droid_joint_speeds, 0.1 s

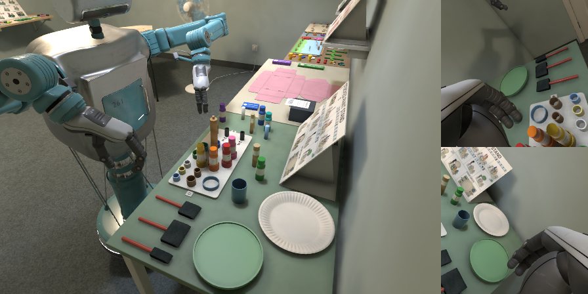R joints 134 77 -102 114 96 -71 16, 485 -333 1074, 0 0 -100, 92 38 0, 41, tips 15 19 124, 21 75 126, 4 75 125. L joints 114 45 -91 126 84 -59 32, 435 72 1006, 0 1 -100, -59 81 0, 44, tips 15 -17 124, 21 -76 125, 4 -76 125. Torso joints 239. Base. Camera 854 -592 1419, -37 71 -61, 89 45 -1

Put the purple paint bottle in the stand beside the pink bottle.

[0.00, 0.01, 0.00, 0.01, 0.00, 0.00, 0.00, 0.57, 0.000, 0.000, 0.000, 0.000, 0.000, 0.000, 0.000, 0.000, 0.000, -0.19, 0.79, -0.02, 0.34, 0.06, 0.09, -0.52, 0.54, 0.000, 0.000, 0.000, 0.000, 0.000, 0.000, 0.000, 0.000, 0.000, 0.000, 0.000, 0.000, 0.00]
